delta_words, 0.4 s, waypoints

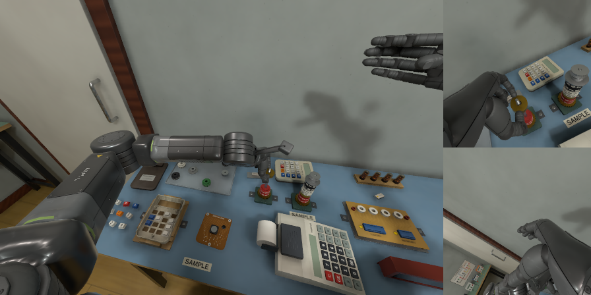R 263 62 282, -99 3 17, 17 1 99, 96, tips 15 -12 123, 21 106 124, 4 106 125, -13 107 122, -28 104 102. L 145 434 365, 36 93 -11, -28 0 -96, 17, tips 16 -24 107, 18 -67 108, 6 -45 63, -10 -43 56, -22 -42 51. Camera 567, -1 65 76, 100 2 0

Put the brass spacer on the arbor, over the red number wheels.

R right 0 tipaway 0 L left 1 down 62 away 1 tipaway 0 close 16t503486494i502514493m500500501r500500500l501500500
